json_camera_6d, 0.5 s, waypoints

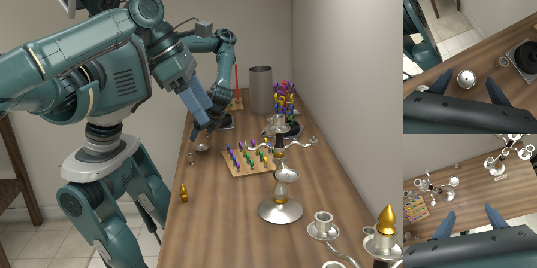R 5 -47 722, 51 80 31, -11 42 -90, 68. L 0 -1 1387, -31 60 74, 72 -36 59, 76. Base. Camera 1439, -10 -91 -41
{"right": {"position": [0.005, -0.047, 0.722], "rotation": [0.851, -0.428, -0.306, -0.111, 0.422, -0.900], "gripper": 0.068}, "left": {"position": [0.000, -0.001, 1.387], "rotation": [-0.617, -0.718, 0.322, 0.724, -0.358, 0.590], "gripper": 0.076}, "base": [0.000, 0.000, 0.000]}

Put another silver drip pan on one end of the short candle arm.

{"right": {"position": [0.005, -0.047, 0.722], "rotation": [0.851, -0.428, -0.306, -0.111, 0.421, -0.900], "gripper": 0.068}, "left": {"position": [0.000, 0.041, 1.406], "rotation": [-0.620, -0.716, 0.321, 0.723, -0.361, 0.589], "gripper": 0.076}, "base": [0.000, 0.000, 0.000]}
